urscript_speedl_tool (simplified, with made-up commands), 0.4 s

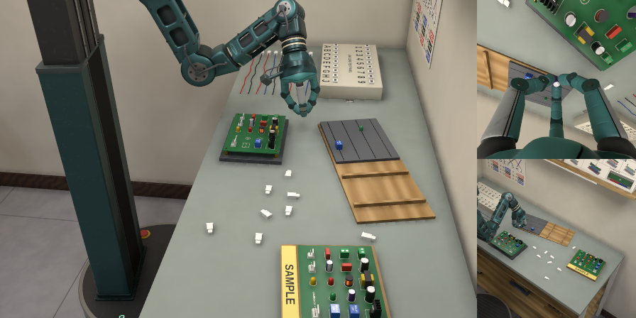R 144 611 1157, 16 99 -1, 3 0 100, 7, tips 0 -12 151, 10 6 152, -10 6 152. Base. Camera 715, -2 55 84, 100 4 0

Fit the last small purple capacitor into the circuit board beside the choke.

speedl(in_tool([0.184, -0.032, -0.025, -0.05, 0.26, -0.61]), a=5)
rq_move(255)
set_thumb([0.000, 0.000, 0.000])
set_index([0.000, 0.000, 0.000])
set_middle([0.000, 0.000, 0.000])
set_base([0.000, 0.000, 0.000])
